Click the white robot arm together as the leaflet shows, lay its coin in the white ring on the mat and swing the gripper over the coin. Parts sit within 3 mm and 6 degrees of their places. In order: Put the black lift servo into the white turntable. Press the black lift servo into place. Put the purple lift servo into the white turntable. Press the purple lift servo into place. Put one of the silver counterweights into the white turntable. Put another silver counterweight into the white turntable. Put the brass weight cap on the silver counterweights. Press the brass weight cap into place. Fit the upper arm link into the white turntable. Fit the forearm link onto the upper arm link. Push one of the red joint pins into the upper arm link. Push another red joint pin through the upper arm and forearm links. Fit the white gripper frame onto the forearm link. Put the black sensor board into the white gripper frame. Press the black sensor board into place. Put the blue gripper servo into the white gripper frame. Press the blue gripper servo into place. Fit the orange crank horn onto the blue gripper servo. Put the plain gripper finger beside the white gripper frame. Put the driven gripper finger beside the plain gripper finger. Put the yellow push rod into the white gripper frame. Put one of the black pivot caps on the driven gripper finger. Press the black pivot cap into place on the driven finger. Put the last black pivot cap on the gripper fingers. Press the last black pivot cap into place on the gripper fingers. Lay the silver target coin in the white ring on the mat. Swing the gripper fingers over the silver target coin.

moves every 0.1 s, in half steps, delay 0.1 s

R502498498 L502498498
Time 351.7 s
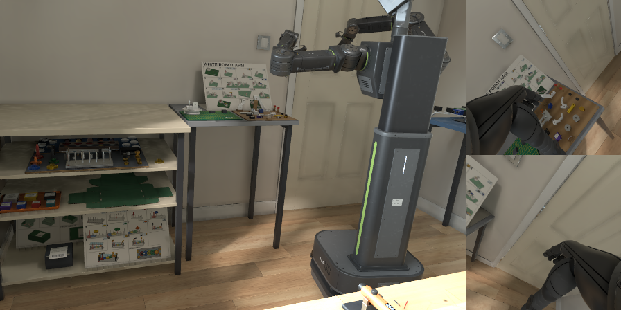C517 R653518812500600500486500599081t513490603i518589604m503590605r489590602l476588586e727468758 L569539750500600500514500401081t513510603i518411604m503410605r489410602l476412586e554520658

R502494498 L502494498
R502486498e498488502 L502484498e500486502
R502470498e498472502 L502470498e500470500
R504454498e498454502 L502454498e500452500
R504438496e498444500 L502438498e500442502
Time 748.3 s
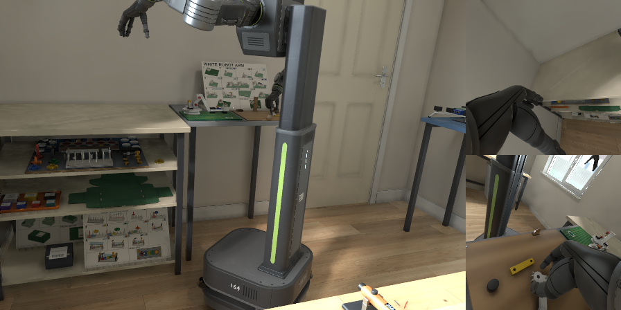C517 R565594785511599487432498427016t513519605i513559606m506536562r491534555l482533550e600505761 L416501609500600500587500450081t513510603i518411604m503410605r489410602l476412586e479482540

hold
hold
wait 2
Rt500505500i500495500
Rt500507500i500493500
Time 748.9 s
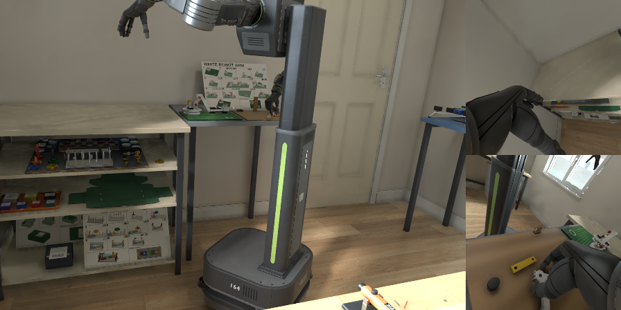C517 R565596785511599487432498427016t513519605i513559606m506536562r491534555l482533550e599506760 L416501609500600500587500450081t513510603i518411604m503410605r489410602l476412586e479482540

hold
Rt499507499i500493499
Rt500506499i501493499
Rt500504499i500496499
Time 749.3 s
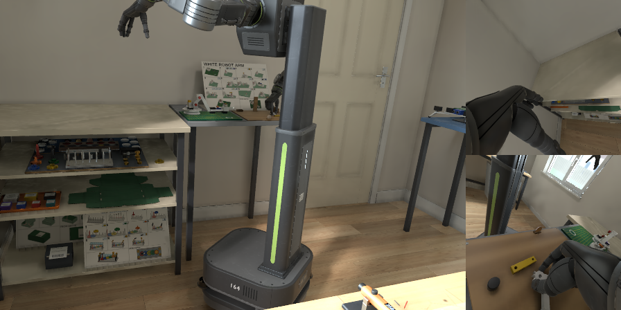C517 R565596785511599487432498427007t513524605i513552606m506536562r491534555l482533550e599506760 L416501609500600500587500450081t513510603i518411604m503410605r489410602l476412586e479482540

Rt500508498i501492498m500500499r500500499l500500499
Rt501513496i502489496m500500497r500500497l501500498
hold
Ri502488496m500500497l501500498
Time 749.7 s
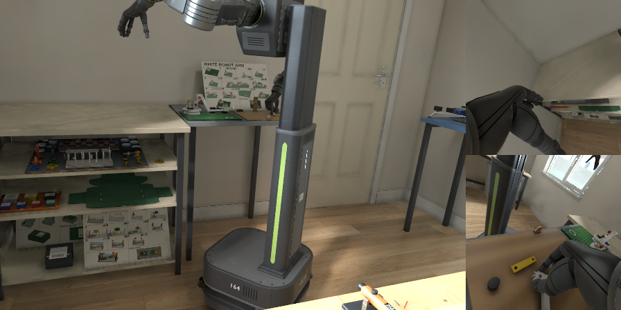C517 R565596785511599487432498427006t513525605i513551606m506536560r491534554l482533549e599506760 L416501609500600500587500450081t513510603i518411604m503410605r489410602l476412586e479482540

Rm500500497r500500498l501500498
Rr500500498
hold
Rm500500497r500500498l500500498
hold
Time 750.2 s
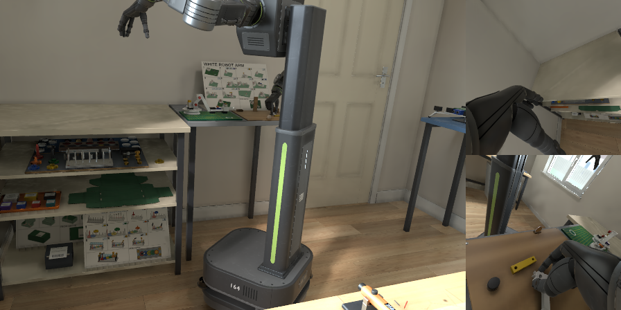C517 R565596785511599487432498427006t513526605i513551606m506536557r492534551l483533547e599506760 L416501609500600500587500450081t513510603i518411604m503410605r489410602l476412586e479482540

R500498498
R500486498m500500498r500501498l500501498
R498472500500504500500
R488448501500512500500
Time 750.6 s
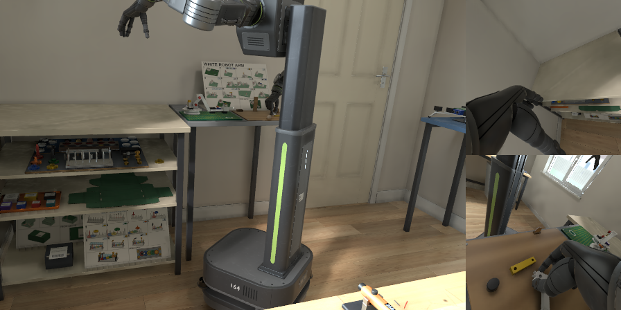C517 R565595785511599487432498427006t513526605i513551606m506537554r492534549l482533544e599506760 L416501609500600500587500450081t513510603i518411604m503410605r489410602l476412586e479482540

R468430497500520500500m500501499r500501499l500501499
R432424492500530500500e512418523
R395430484500540502500e500426526
R359446481498552502500
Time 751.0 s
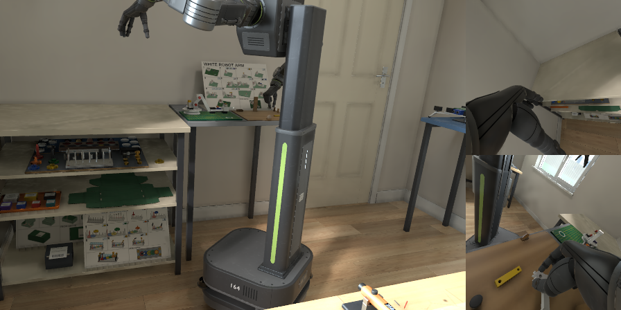C517 R560585785510599487424499435006t513526605i513551606m506537553r492535548l482534543e602496763 L416501609500600500587500450081t513510603i518411604m503410605r489410602l476412586e479482540

R334462476498560502500r500501499l500501500
R322476475498568502500
R317486477500570502500
R323494477500568504500
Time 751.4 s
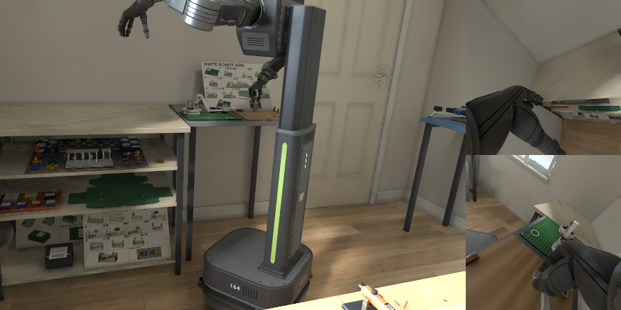C517 R535580781507598484408500461006t513526605i513551606m506538553r492536547l482535543e599491766 L416501609500600500587500450081t513510603i518411604m503410605r489410602l476412586e479482540

R331498480502560504500
R347500481501552506500
R365500483502542504500
R387504485502534504500
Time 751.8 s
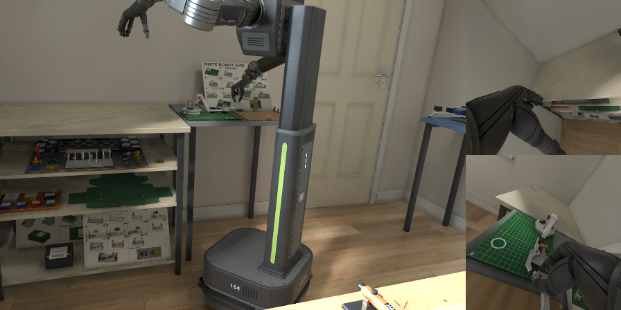C517 R510580779501598482400500492006t513526604i513551606m506538553r492536547l482535543e593500767 L416501609500600500587500450081t513510603i518411604m503410605r489410602l476412586e479482540

R409508487502524504500
R436512492502516504500
R462516494502510502500
hold
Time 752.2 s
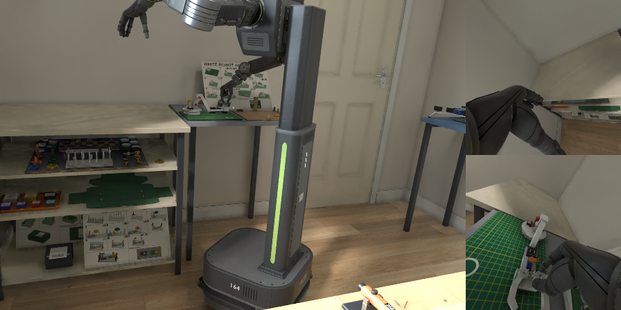C517 R496581777498598482400499505006t513526604i513551606m506538553r492536547l482535543e586508767 L416502609500600500587500450081t513510603i518411604m503410605r489410602l476412586e479482540

R494508497
hold
hold
hold
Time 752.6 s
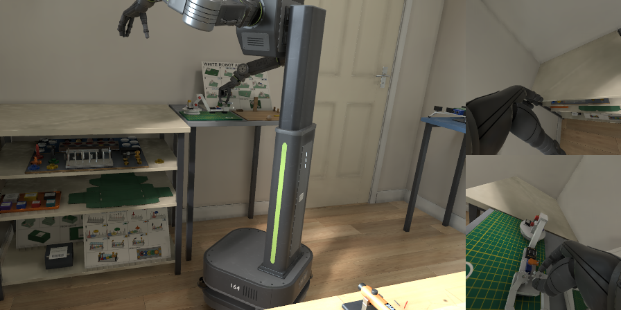C517 R494583777497599483400498507006t513526604i513551606m506538553r492536547l482535543e584511766 L416501609500600500587500450081t513510603i518411604m503410605r489410602l476412586e479482540

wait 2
R502500498504500500500
R503502494512502503500
R501500492514502503500
hold
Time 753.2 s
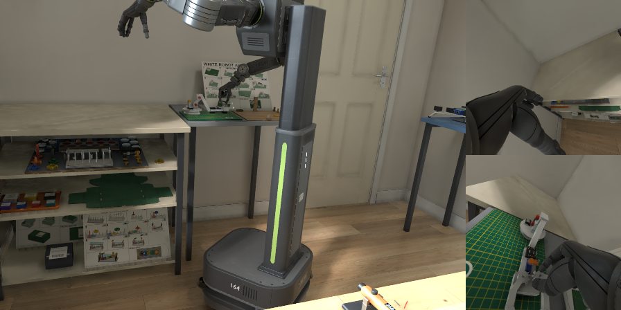C517 R494583776497599486400498507006t513526604i513551606m506538553r492536547l482535543e584510766 L416502609500600500587500450081t513510603i518411604m503410605r489410602l476412586e479482540

R500500496506500503500
hold
R502502500
R502504500
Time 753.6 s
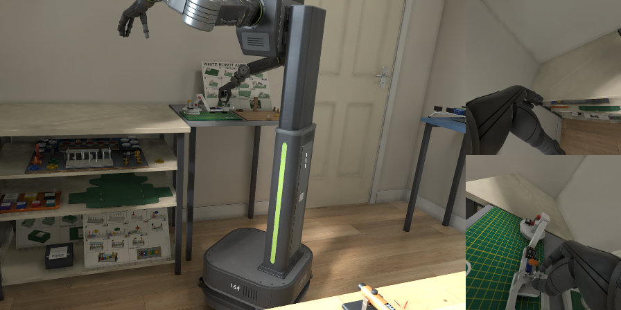C517 R494583776495599490400496507006t513526604i513551606m506538553r492536547l482535543e585510766 L416502609500600500587500450081t513510603i518411604m503410605r489410602l476412586e479482540

hold
R502504498
R502504498
R502508498
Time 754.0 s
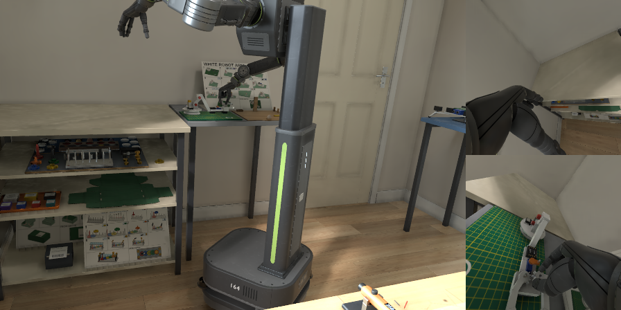C517 R494584776495599490400496507006t513526604i513551606m506538553r492536547l482535543e585510766 L416501609500600500587500450081t513510603i518411604m503410605r489410602l476412586e479482540

R502510500
R502512500
R502512500
R502514500
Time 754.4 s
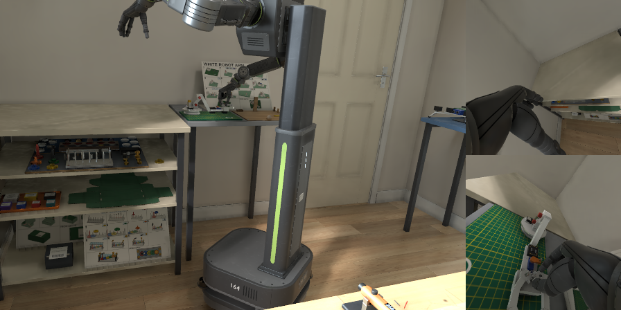C517 R494586776495599490400496507006t513526604i513551606m506538553r492536547l482535543e585511765 L416502609500600500587500450081t513510603i518411604m503410605r489410602l476412586e479482540

hold
hold
hold
hold
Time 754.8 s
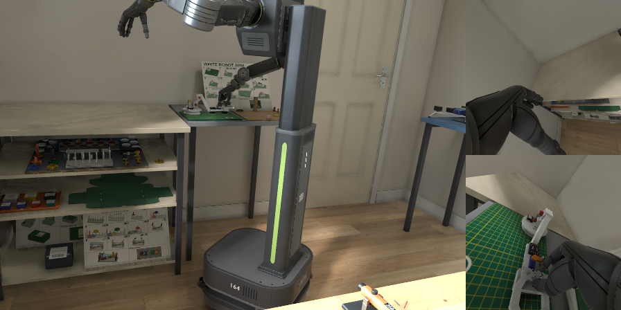C517 R494587776495599490400496507006t513526604i513551606m506538553r492536547l482535543e584512765 L416502609500600500587500450081t513510603i518411604m503410605r489410602l476412586e479482540

R502502500
R502504500
hold
hold
hold
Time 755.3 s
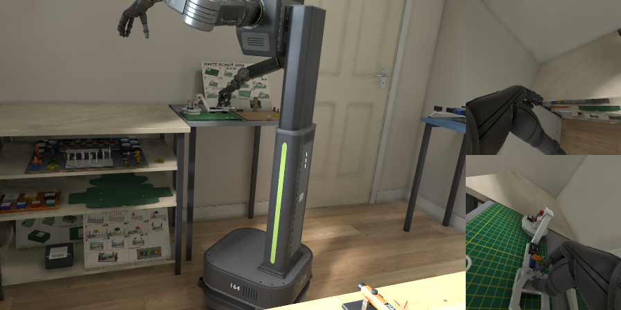C517 R494588776495599490400496507006t513526604i513551606m506538553r492536547l482535543e584513765 L416501609500600500587500450081t513510603i518411604m503410605r489410602l476412586e479482540

hold
hold
Rt502511497
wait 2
Rt501506499i501494498
Rt499500500i500500501
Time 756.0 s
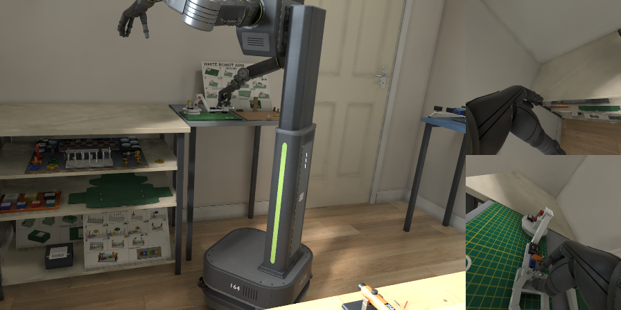C517 R494588776495599490400496507006t513526604i513551606m506538553r492536547l482535543e584513765 L416502609500600500587500450081t513510603i518411604m503410605r489410602l476412586e479482540

Rt500499500i500501500
Rt500498500i500501500
Rt500497500i500502499
Rt500496500i500502499
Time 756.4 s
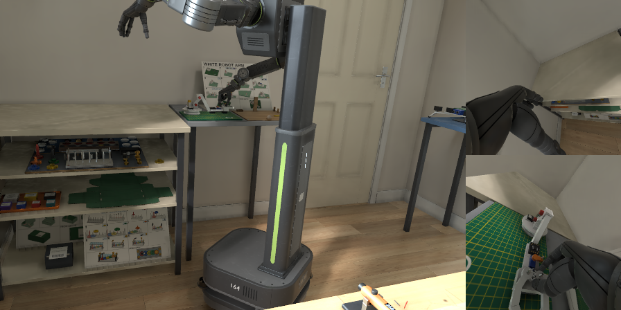C517 R494588776495599490400496507008t513525604i513554606m506538553r492536547l482535543e584513765 L416502609500600500587500450081t513510603i518411604m503410605r489410602l476412586e479482540

Rt500495500i500503499
R502500498t500494500
Ri500502500
Rt500495501
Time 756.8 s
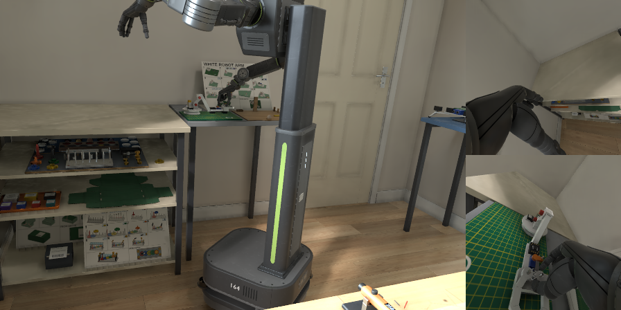C517 R494588776495599490400496507012t513522604i513556605m506538553r492536547l482535543e584513765 L416502609500600500587500450081t513510603i518411604m503410605r489410602l476412586e479482540

R502496498t500496501
R502488500
R502480500
R502470500t500501500m500499502r500500501l500500501
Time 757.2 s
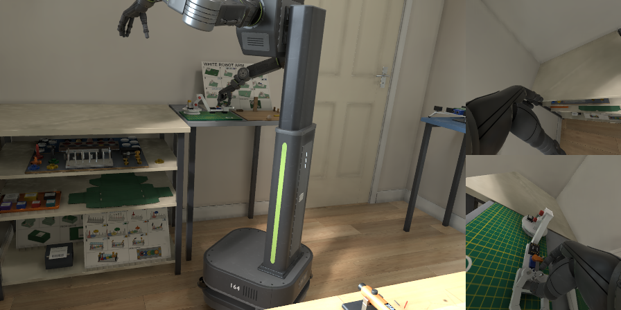C517 R494587776495599490400496507016t513518605i513557605m506538553r492536547l482535543e584513765 L416502609500600500587500450081t513510603i518411604m503410605r489410602l476412586e479482540

R502472498t500503500m500500505r500500503l500498504
R502480498r500499503l500499503
Rt500503500m499500505r500498505l501498504
Rm499500505r500499503l501499503
